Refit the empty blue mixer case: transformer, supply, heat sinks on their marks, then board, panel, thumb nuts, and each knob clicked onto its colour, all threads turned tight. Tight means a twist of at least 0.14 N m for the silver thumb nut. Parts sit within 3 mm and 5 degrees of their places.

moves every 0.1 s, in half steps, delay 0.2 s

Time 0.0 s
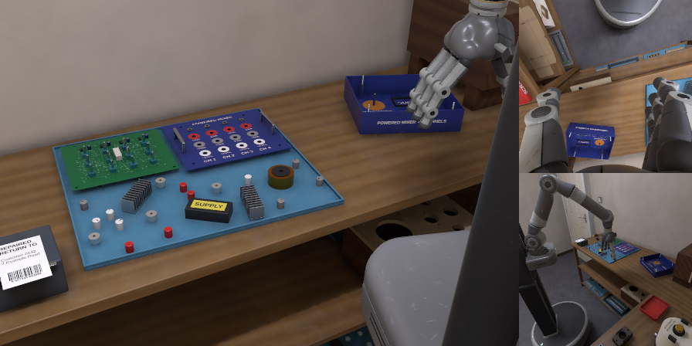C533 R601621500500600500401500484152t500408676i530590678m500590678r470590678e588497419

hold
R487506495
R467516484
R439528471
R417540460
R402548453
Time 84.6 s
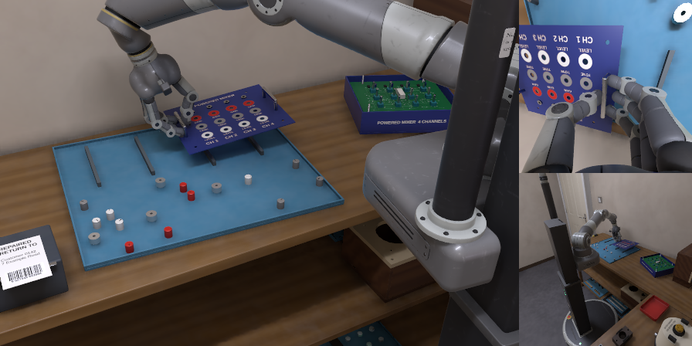C533 R460660563533593514414536465013t500486675i530511678m500522678r470510677e516568501

R579466538502508496500
R584482542501508497500
R586492541499506496500
R584496542501506494500m500479491r500486494
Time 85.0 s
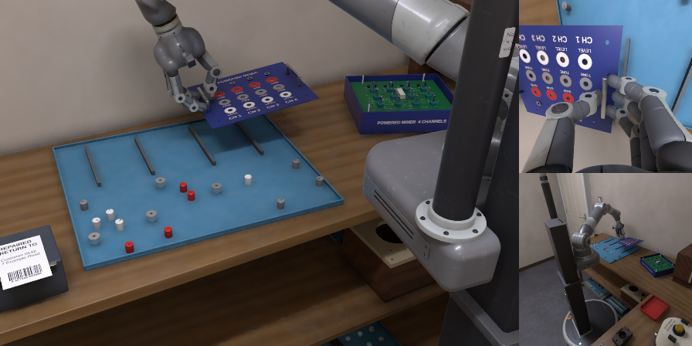C533 R475649571534593513412536469012t500486675i530511677m500522678r470510677e524553504

R584496542502508496500
R586496541502508496500
R586496541502506496500
R584496542501506497500
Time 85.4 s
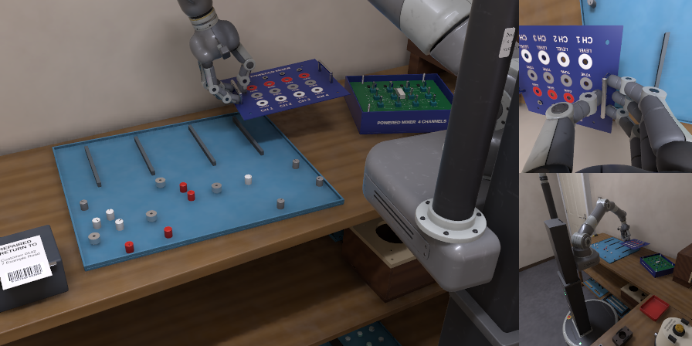C533 R494649580534593511411536473013t500486675i530511677m500522678r470510677e533544508

R584496542499508496500
R586498541501508494500
R584498542503506493500
R584496542501506494500
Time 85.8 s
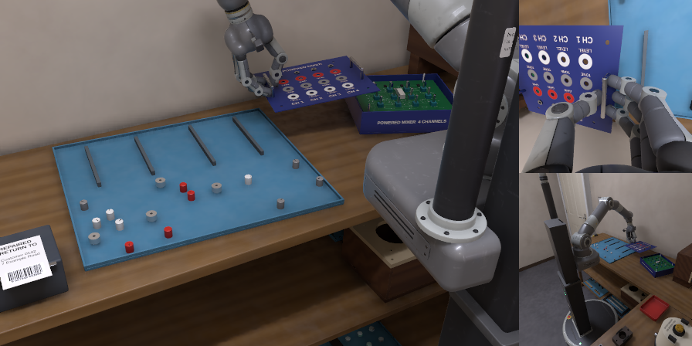C533 R513649590535593508409536478013t500486675i530511677m500522678r470510677e542540513

R583496543501508497500
R584496542502508496500
R586496541503506493500
R584496542501506494500
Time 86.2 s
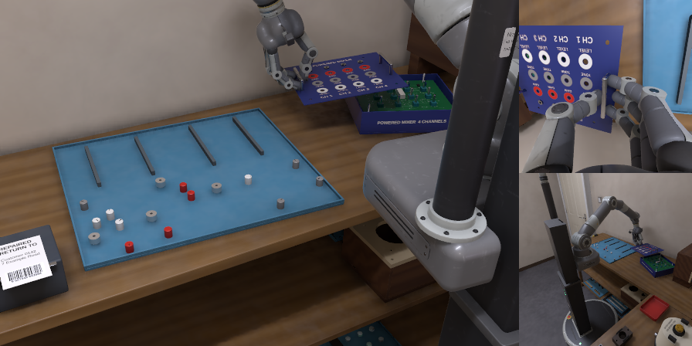C533 R532649599536593507408536483013t500486675i530511677m500522678r470510677e549539518

R585498543501508494500
R585498543501508494500
R584496542502506496500
R583496540502506496500
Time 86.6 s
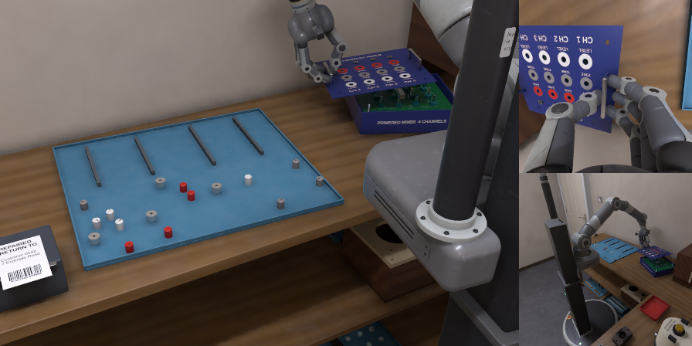C533 R551649609537593505408538488013t500486675i530511677m500522678r470510677e557539523

R580500540502506496500
R574504537501506497500
R547512523
R521520510501502494500
